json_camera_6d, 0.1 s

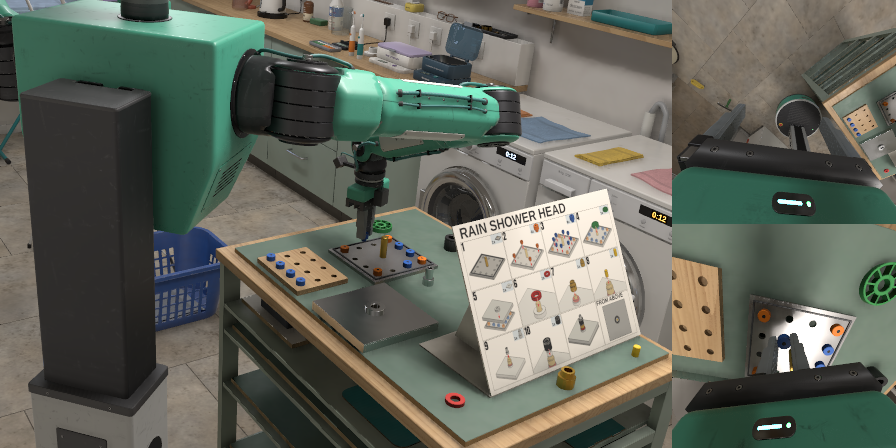R 65 17 1849, -7 91 40, 55 -30 78, 18. L -438 -393 1859, -7 91 41, 96 17 -21, 110. Base. Camera 837, 7 -91 -41
{"right": {"position": [0.065, 0.017, 1.849], "rotation": [-0.832, -0.276, 0.482, 0.551, -0.302, 0.778], "gripper": 0.018}, "left": {"position": [-0.438, -0.393, 1.859], "rotation": [0.266, -0.375, 0.888, 0.961, 0.172, -0.215], "gripper": 0.110}, "base": [0.000, 0.000, 0.000]}

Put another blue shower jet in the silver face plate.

{"right": {"position": [0.087, 0.011, 1.886], "rotation": [-0.832, -0.276, 0.482, 0.551, -0.308, 0.776], "gripper": 0.000}, "left": {"position": [-0.437, -0.393, 1.859], "rotation": [0.266, -0.374, 0.888, 0.961, 0.173, -0.215], "gripper": 0.110}, "base": [0.000, 0.000, 0.000]}
